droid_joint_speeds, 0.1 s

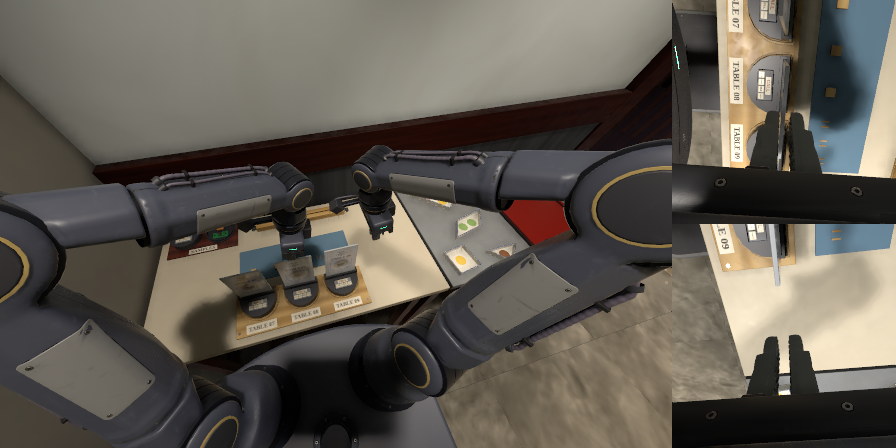R joints -13 7 3 117 -30 68 -59, 348 -210 233, 0 -14 -99, 100 -1 0, 8. L joints -32 28 14 104 -27 72 -32, 348 16 230, 1 14 -99, 100 -3 0, 8. Torso joints 525. Base. Camera 44 -20 727, 58 -16 -80, -26 -97 0

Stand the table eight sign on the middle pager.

[0.00, 0.00, 0.00, 0.00, 0.00, 0.00, -0.01, 0.92, 0.27, -0.35, -0.06, 0.31, -0.02, -0.08, -0.29, 0.92, 0.000, 0.000, 0.000, 0.00]
